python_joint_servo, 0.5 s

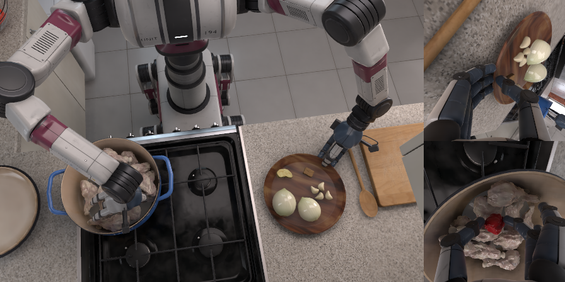R joints 117 30 57 89 -77 -79 137, 580 -222 76, 2 -21 -98, 9 -97 21, 33, tips 0 -27 145, 23 82 143, 0 24 147, -23 82 143. L joints 134 18 -33 107 80 -52 32, 516 403 25, 43 -43 -79, 56 -55 61, 2, tips 0 12 145, 23 -6 146, 0 -8 146, -23 -7 146. Torso joints 222. Camera 792 0 1100, -34 5 -94, 14 99 0
right.servo_j([2.042, 0.515, 0.994, 1.559, -1.346, -1.379, 2.396])
right.gripper.move(0.033)
right.move_thumb(0.000, -0.027, 0.145)
right.move_index(0.023, 0.082, 0.143)
right.move_middle(0.000, 0.024, 0.147)
right.move_ring(-0.023, 0.082, 0.143)
left.servo_j([2.345, 0.319, -0.568, 1.862, 1.398, -0.907, 0.565])
left.gripper.move(0.002)
left.move_thumb(0.000, 0.012, 0.145)
left.move_index(0.023, -0.006, 0.146)
left.move_middle(0.000, -0.008, 0.146)
left.move_ring(-0.023, -0.007, 0.146)
torso.move(0.222)

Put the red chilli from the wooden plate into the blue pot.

right.servo_j([2.040, 0.516, 0.993, 1.560, -1.348, -1.375, 2.397])
right.gripper.move(0.046)
right.move_thumb(0.000, -0.034, 0.145)
right.move_index(0.023, 0.087, 0.140)
right.move_middle(0.000, 0.032, 0.147)
right.move_ring(-0.023, 0.087, 0.141)
left.servo_j([2.344, 0.320, -0.568, 1.861, 1.398, -0.907, 0.565])
left.gripper.move(0.000)
left.move_thumb(0.000, 0.004, 0.141)
left.move_index(0.023, -0.004, 0.145)
left.move_middle(0.000, -0.003, 0.144)
left.move_ring(-0.023, -0.005, 0.146)
